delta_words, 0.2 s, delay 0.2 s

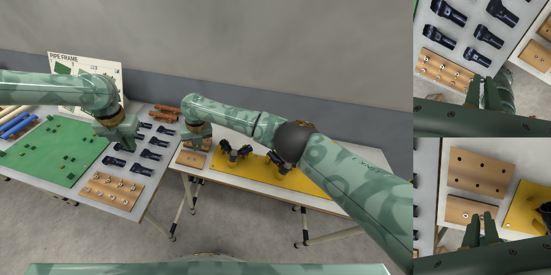R -38 514 381, 0 100 0, 98 0 19, 9. L -252 418 315, 1 100 1, 100 -1 1, 9. Base. Head 0 50. Camera 585, 0 77 64, 100 0 0

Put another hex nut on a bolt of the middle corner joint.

R right 17 up 77 away 9 ccw 6 close 9 L right 43 away 23 close 9 B500500500
